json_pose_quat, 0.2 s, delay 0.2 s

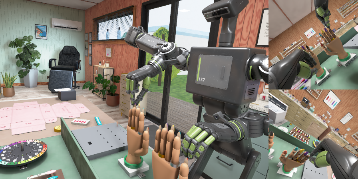R 516 -17 1049, 21 0 -98, 97 -15 20, 0, tips 15 39 124, 18 51 125, 6 45 63, -10 43 56, -22 42 50. L 451 177 940, 63 -19 -75, -72 21 -66, 8, tips 15 -36 124, 21 -58 125, 4 -58 125, -12 -58 122, -28 -60 109. Camera 858 461 1218, -57 -80 -21, -82 57 6
{"right": {"position": [0.516, -0.017, 1.049], "rotation": [0.067, 0.756, 0.647, 0.080], "gripper": 0.000, "thumb": [0.015, 0.039, 0.124], "index": [0.018, 0.051, 0.125], "middle": [0.006, 0.045, 0.063], "ring": [-0.010, 0.043, 0.056], "little": [-0.022, 0.042, 0.050]}, "left": {"position": [0.451, 0.177, 0.940], "rotation": [0.210, -0.560, 0.749, -0.285], "gripper": 0.008, "thumb": [0.015, -0.036, 0.124], "index": [0.021, -0.058, 0.125], "middle": [0.004, -0.058, 0.125], "ring": [-0.012, -0.058, 0.122], "little": [-0.028, -0.060, 0.109]}}

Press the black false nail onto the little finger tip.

{"right": {"position": [0.516, -0.019, 1.049], "thumb": [0.016, 0.050, 0.121], "index": [0.019, 0.041, 0.122]}, "left": {"position": [0.452, 0.177, 0.940], "rotation": [0.210, -0.560, 0.749, -0.284], "thumb": [0.015, -0.035, 0.124], "index": [0.021, -0.059, 0.125], "middle": [0.004, -0.058, 0.126]}}
